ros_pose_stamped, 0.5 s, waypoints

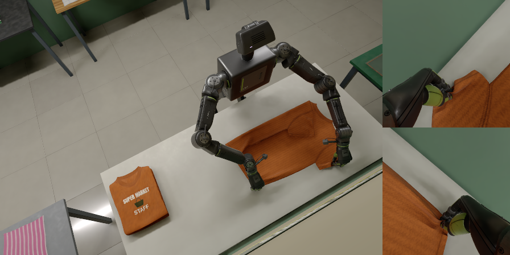R 562 -226 17, -1 0 -100, 100 2 -1, 0, tips 15 39 125, 22 50 126, 4 49 125, -12 47 121, -28 49 109. L 668 250 19, 0 -1 -100, -97 25 0, 0, tips 15 -39 125, 23 -53 126, 4 -51 125, -13 -47 122, -28 -49 109. Base. Camera 758 -580 1479, -45 11 -89, 45 89 -12
right_pose: {position: {x: 0.5620, y: -0.2264, z: 0.0171}, orientation: {x: -0.701, y: -0.713, z: 0.001, w: 0.003}}
right_gripper: {position: 0.0000}
right_thumb: {thumb_x: 0.0149, thumb_y: 0.0386, thumb_z: 0.1246}
right_index: {index_x: 0.0219, index_y: 0.0501, index_z: 0.1256}
right_middle: {middle_x: 0.0044, middle_y: 0.0494, middle_z: 0.1253}
right_ring: {ring_x: -0.0121, ring_y: 0.0467, ring_z: 0.1214}
right_little: {little_x: -0.0280, little_y: 0.0494, little_z: 0.1092}
left_pose: {position: {x: 0.6679, y: 0.2497, z: 0.0191}, orientation: {x: 0.613, y: -0.790, z: 0.004, w: 0.004}}
left_gripper: {position: 0.0000}
left_thumb: {thumb_x: 0.0153, thumb_y: -0.0394, thumb_z: 0.1253}
left_index: {index_x: 0.0229, index_y: -0.0526, index_z: 0.1264}
left_middle: {middle_x: 0.0042, middle_y: -0.0510, middle_z: 0.1254}
left_ring: {ring_x: -0.0128, ring_y: -0.0472, ring_z: 0.1218}
left_little: {little_x: -0.0280, little_y: -0.0494, little_z: 0.1092}
base: {forward: 0.0000, left: 0.0000, turn_left: 0.000}

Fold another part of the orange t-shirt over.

right_pose: {position: {x: 0.5526, y: -0.2273, z: 0.0361}, orientation: {x: -0.701, y: -0.713, z: 0.005, w: 0.004}}
right_thumb: {thumb_x: 0.0187, thumb_y: 0.0709, thumb_z: 0.1088}
right_index: {index_x: 0.0184, index_y: 0.0298, index_z: 0.1158}
right_middle: {middle_x: 0.0049, middle_y: 0.0407, middle_z: 0.1204}
right_ring: {ring_x: -0.0121, ring_y: 0.0466, ring_z: 0.1214}
right_little: {little_x: -0.0278, little_y: 0.0502, little_z: 0.1092}
left_pose: {position: {x: 0.6441, y: 0.2502, z: 0.0729}, orientation: {x: 0.630, y: -0.777, z: 0.003, w: 0.003}}
left_thumb: {thumb_x: 0.0186, thumb_y: -0.0743, thumb_z: 0.1085}
left_index: {index_x: 0.0186, index_y: -0.0318, index_z: 0.1171}
left_middle: {middle_x: 0.0047, middle_y: -0.0423, middle_z: 0.1210}
left_ring: {ring_x: -0.0127, ring_y: -0.0473, ring_z: 0.1218}
left_little: {little_x: -0.0278, little_y: -0.0501, little_z: 0.1092}
base: {forward: -0.0001, left: 0.0000, turn_left: 0.000}
